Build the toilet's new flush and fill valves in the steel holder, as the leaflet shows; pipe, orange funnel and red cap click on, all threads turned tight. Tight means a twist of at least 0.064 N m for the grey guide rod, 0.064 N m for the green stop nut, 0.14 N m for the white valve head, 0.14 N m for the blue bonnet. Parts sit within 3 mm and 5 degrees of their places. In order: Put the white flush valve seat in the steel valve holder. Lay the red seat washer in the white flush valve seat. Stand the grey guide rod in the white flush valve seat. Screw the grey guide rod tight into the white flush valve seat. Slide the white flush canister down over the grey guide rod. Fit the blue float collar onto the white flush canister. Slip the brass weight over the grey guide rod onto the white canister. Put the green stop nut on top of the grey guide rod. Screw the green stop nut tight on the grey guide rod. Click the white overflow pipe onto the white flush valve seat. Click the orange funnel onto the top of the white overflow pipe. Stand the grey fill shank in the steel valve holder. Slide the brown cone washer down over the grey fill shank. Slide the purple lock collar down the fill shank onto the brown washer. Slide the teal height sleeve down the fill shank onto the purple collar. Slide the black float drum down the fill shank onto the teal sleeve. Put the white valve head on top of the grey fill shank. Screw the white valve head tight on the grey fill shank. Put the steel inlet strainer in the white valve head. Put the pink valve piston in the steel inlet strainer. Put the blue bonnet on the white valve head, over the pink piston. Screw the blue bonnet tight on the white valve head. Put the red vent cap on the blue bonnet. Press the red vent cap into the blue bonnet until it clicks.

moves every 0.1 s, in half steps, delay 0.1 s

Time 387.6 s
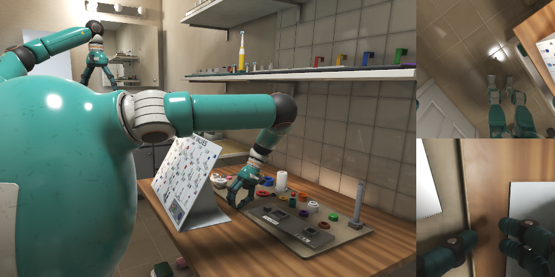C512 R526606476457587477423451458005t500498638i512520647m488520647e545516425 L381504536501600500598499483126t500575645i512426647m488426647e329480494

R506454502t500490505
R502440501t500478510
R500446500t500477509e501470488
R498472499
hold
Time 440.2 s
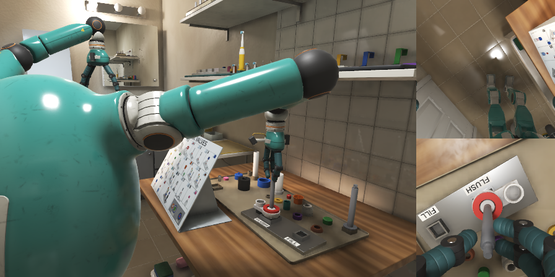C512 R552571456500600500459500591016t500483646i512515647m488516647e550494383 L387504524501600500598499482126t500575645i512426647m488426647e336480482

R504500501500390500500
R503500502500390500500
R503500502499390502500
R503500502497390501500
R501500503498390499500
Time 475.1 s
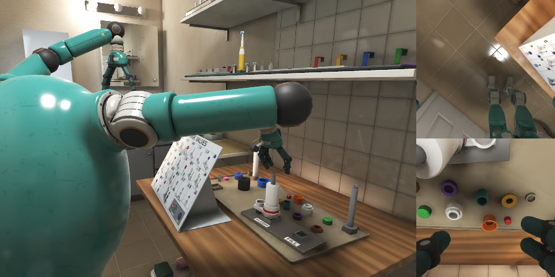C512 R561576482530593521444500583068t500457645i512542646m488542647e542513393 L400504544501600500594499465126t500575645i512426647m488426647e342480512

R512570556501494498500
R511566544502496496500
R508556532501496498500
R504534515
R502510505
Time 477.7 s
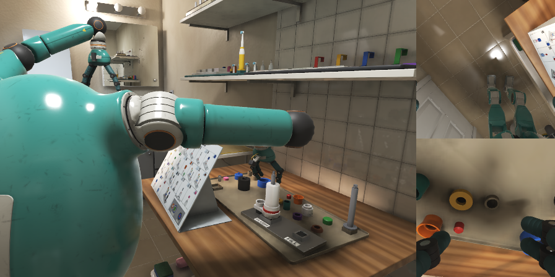C512 R558590501527593527428500570068t500457645i512542646m488542647e552526411 L388504525501600500598499482126t500575645i512426647m488426647e337480483

R457510536523500477500
R456508540532500471500
R470498540534498467500
R494488534529492474500
R518482527522484481500
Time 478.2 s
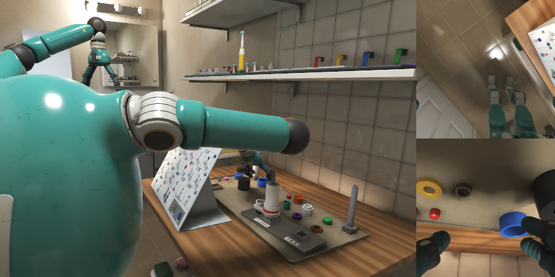C512 R550590510546575547428501569068t500457645i512542646m488542647e551532413 L388504525501600500598499482126t500575645i512426647m488426647e337480483

R525486517512464489500
R523494508505448496500
R528496512497450501500
R538498526491464503500
R542504545482482509500
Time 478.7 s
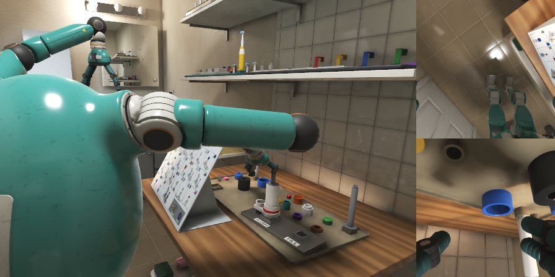C512 R558587517527570566407501537068t500457645i512542646m488542647e553525407 L388504525501600501598499482126t500575645i512426647m488426647e337480483

R538514559472494513500
R523524563468498512500
R508532563469500510500
R501534559474500509500
R498532549478500507500
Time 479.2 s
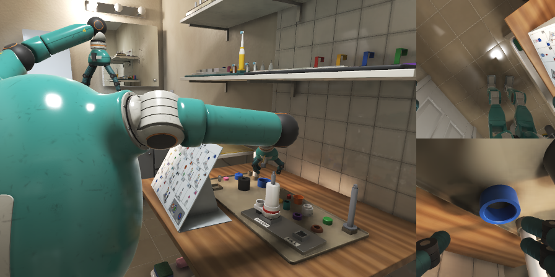C512 R563594532517586548406500534068t500457645i512542646m488542647e542531433 L388504525501600500598499482126t500575645i512426647m488426647e337480483

R498530542482502505500
R497520529488502504500
hold
hold
hold
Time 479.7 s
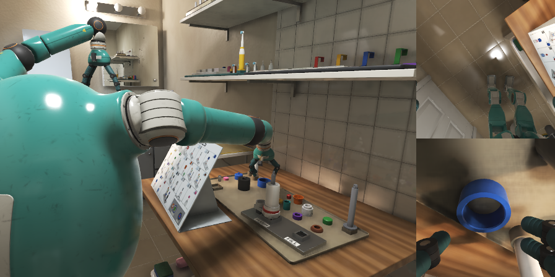C512 R562599540513592538406500534068t500457645i512542646m488542647e531533447 L388504525501600500598499482126t500575645i512426647m488426647e337480483

R503502499
hold
R500502500
R499508494
R498518492
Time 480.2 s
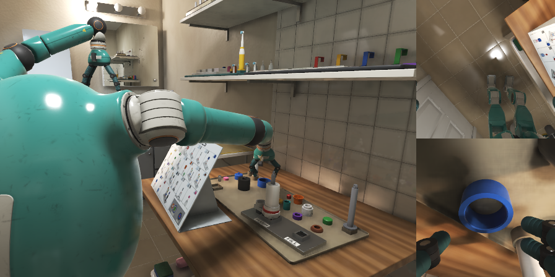C512 R562599539514591538406500534068t500457645i512542646m488542647e531534446 L388504525501600500598499482126t500575645i512426647m488426647e337480483

R497528493
R497534498
R500530500
R500522500
R500512500
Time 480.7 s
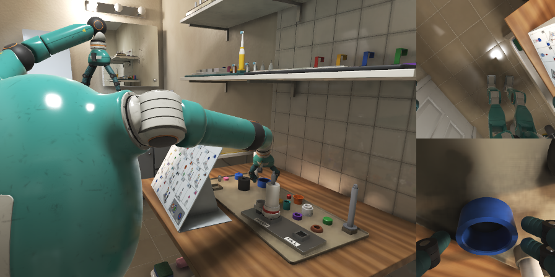C512 R562607538514591538406500534068t500457645i512542646m488542647e530538447 L388504525501600500598499482126t500575645i512426647m488426647e337480483

R501504498
hold
hold
Rt500505500i500495500m500495500 L500500500
hold
Rt500505500i500495500m500495500
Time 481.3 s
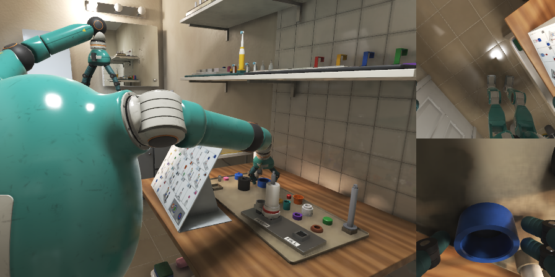C512 R562608538514591538406500534062t500460645i512539646m488539647e530538446 L388504525501600500598499482126t500575645i512426647m488426647e337480483

Rt500505500i500495500m500495500
Rt500505500i500495500m500495500
Rt500505500i500495500m500495500
Rt500501500i500500501m500499500
Rt500505499i500497499m500496499
Rt500511498i500492499m500492499
Rt500514497i500489498m500489498
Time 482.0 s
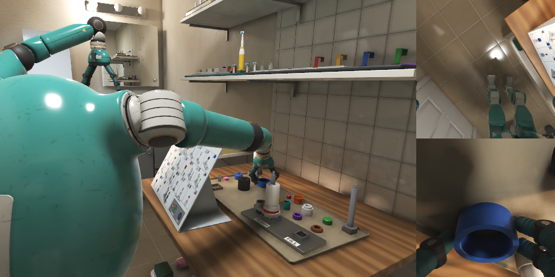C512 R562608538514591538406500534053t500465645i512534646m488535647e530538446 L388504525501600500598499482126t500575645i512426647m488426647e337480483

hold
R500496500t500514497i500489498m500489498
R501488498
R502472487500502500500
R502458472500504500500
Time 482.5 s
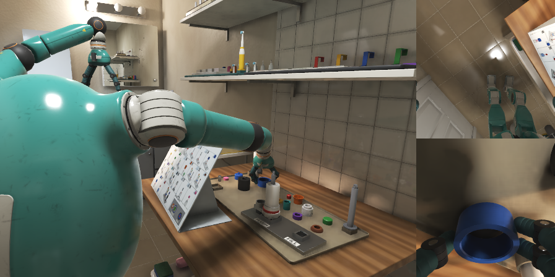C512 R562606538514591538406500534052t500465645i512534646m488534646e532536444 L388504525501600500598499482126t500575645i512426647m488426647e337480483

R500444454500508500500e560458436
R498436438500512500500e563448424
R494430431500514500500e555446421
R491430427500516500500e546446425
R489428427500518500500
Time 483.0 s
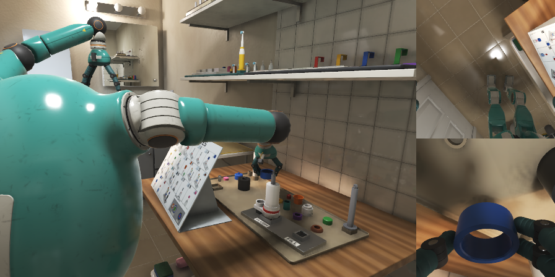C512 R561587520519591536411501545052t500465645i512534646m488534646e548523424 L388504525501600500598499482126t500575645i512426647m488426647e337480483

R485430425499520502500
R484430424501520503500
R482434423500522500500
R480438422500524500500
R479440421499524502500
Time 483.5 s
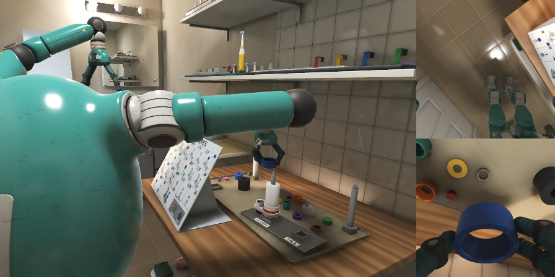C512 R557569499526591532422501562052t500465645i512534646m488534646e553509406 L388504525501600500598499482126t500575645i512426647m488426647e337480483

R478442418499526502500
R478448415500528500500
R475456411502528501500
R478464408501530503500
R480480407499530502500
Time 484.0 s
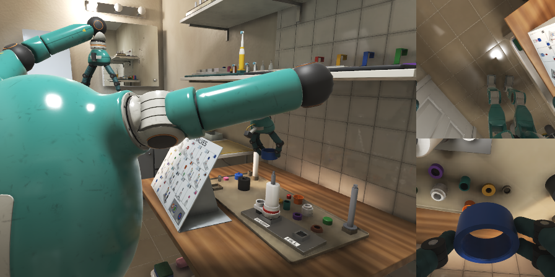C512 R552557477533591526438500579052t500465645i512534646m488534646e551495387 L388504525501600500598499482126t500575645i512426647m488426647e337480483

R484498410499528502500
R492518422499524502500
R499530441499518502500
R501520469
R501506491
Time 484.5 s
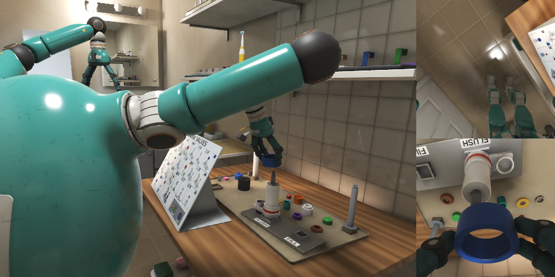C512 R549559456537591518457500590052t500465645i512534646m488534646e546486375 L388504525501600500598499482126t500575645i512426647m488426647e337480483

R500500500498500499500
hold
R499500502500500500500
R502500501
R504504501501500503500
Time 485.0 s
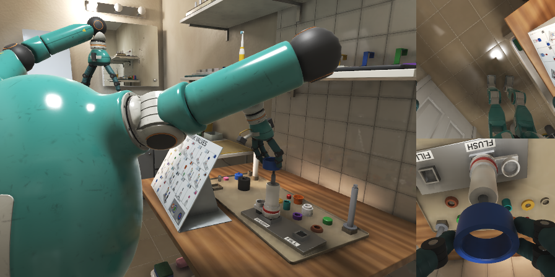C512 R549559456537591517457500590052t500465645i512534646m488534646e546486376 L388504525501600500598499482126t500575645i512426647m488426647e337480483

R509510501498500506500
R510516499497500505500
R508522498498500503500
R504526501
R500530500
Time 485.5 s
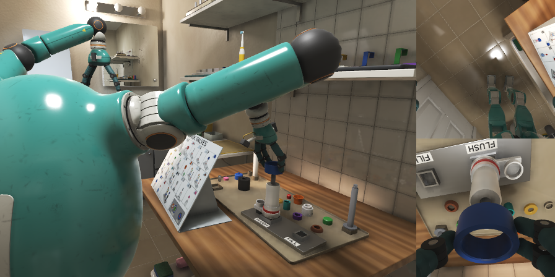C512 R551565456533593516457500590052t500465645i512534646m488534646e547487377 L388504525501600500598499482126t500575645i512426647m488426647e337480483

R500544500
R500562500
R500572500
R500574500
R500572500
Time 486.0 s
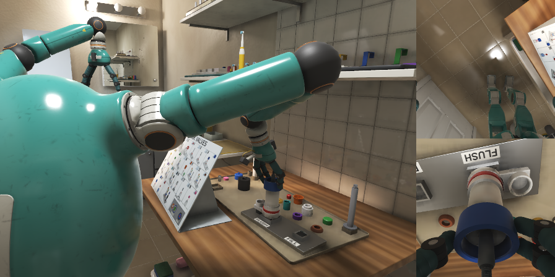C512 R551581456534593516457500590052t500465645i512534646m488534646e550493382 L388504525501600500598499482126t500575645i512426647m488426647e337480483

R500564500
R500542500
R500522500
hold
R500502500
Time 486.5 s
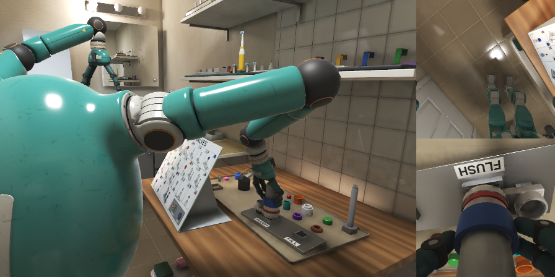C512 R551591456534593516457500591052t500465645i512534646m488534646e552498385 L388504525501600500598499482126t500575645i512426647m488426647e337480483

R500500500
hold
Rt500510498i500492499m500492499
R500498500t500503500i500498500m500498500
R500496500t500499500i500501500m500501500
R500492500t500498500i500502500m500502500
R500484500t500497500i500503500m500503500
R502470501t500496500i500505500m500504500
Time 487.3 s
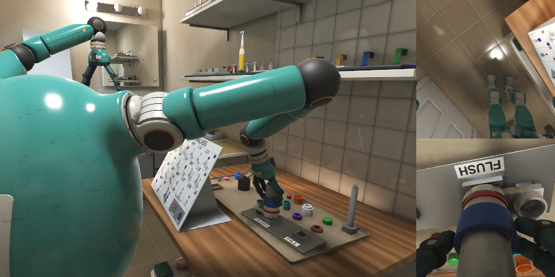C512 R551590456534593516457500590056t500463645i512536647m488536647e552497385 L388504525501600500598499482126t500575645i512426647m488426647e337480483

R504456501t500494500i500506500m500506500
R509442504t500495500i500505500
R516434508
R522436517501500498500
R524446528
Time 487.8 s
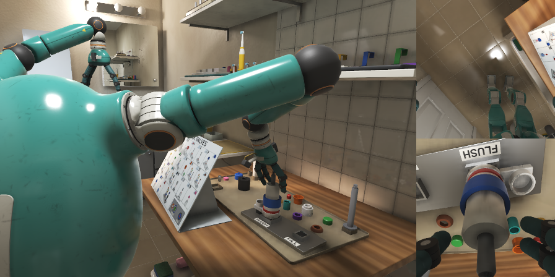C512 R554576457534593516457500590068t500457645i512542647m488542647e549491380 L388504525501600500598499482126t500575645i512426647m488426647e337480483

R520472538
R516506544
R512538554
R510560557e518554560
R509566552499500502500e511554558
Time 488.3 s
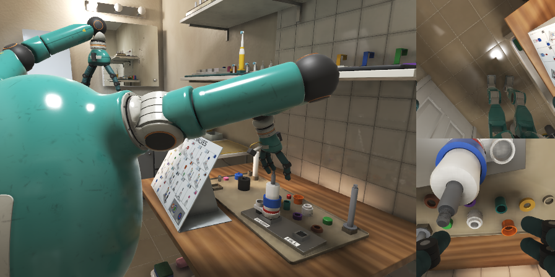C512 R559576469534593516457500590068t500457645i512542647m488542647e553501391 L388504525501600500598499482126t500575645i512426647m488426647e337480483

R508552542e507546543
R505532518e503522521
R501510506
hold
hold
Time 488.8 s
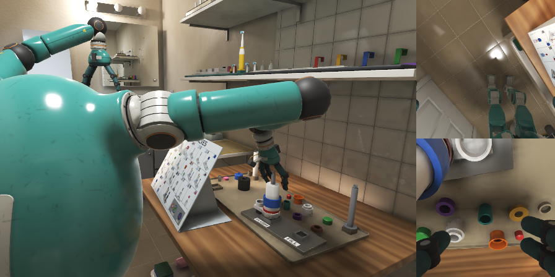C512 R560585477533593516457500590068t500457645i512542647m488542647e554506397 L388504525501600500598499482126t500575645i512426647m488426647e337479483

hold
hold
Rt500497501i500503501m500503501
Rt500489503i500511502m500511502
Rt500480503i500521502m500520502
Rt500477500i500521500m500522500
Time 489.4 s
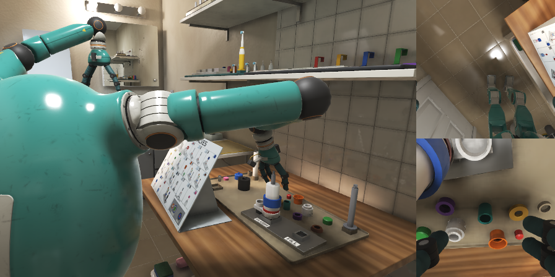C512 R560585476533593516457500590082t500450648i512549648m488549648e554506397 L388504525501600500598499482126t500575645i512426647m488426647e337480483

Rt500480498i500521498m500521498
Rt500487497
hold
hold
R501502503499502502500t500500499i500499500
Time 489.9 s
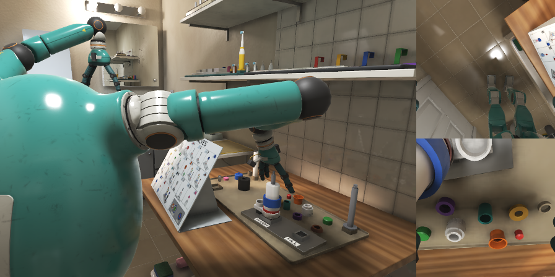C512 R560585476533593516457500590126t500425646i512574647m488573647e554506397 L388504525501600500598499482126t500575645i512426647m488426647e337480483

R508512520498510506500t500509500i500491500m500492500
R515524539496522509500t500512500i500488500m500489500
R514530551494536516500t500512500i500490499m500490499
R510530553495546521500t500508500i500490499m500490499
R508530549498550525500t500506500i500489500m500490500
